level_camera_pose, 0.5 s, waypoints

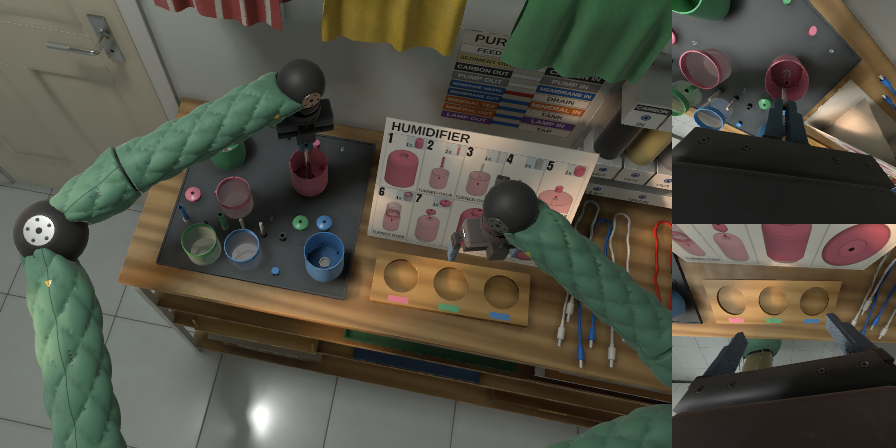R 285 1132 426, 0 100 0, 100 0 7, 110. L -62 1137 669, 0 100 -1, 98 1 20, 6. Base. Camera 1330, 0 92 39, 100 0 0
R571783356500600500600500507110 L485784417500600499598501520006 B500500500

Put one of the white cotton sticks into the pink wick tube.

L485787419500600500598500520000
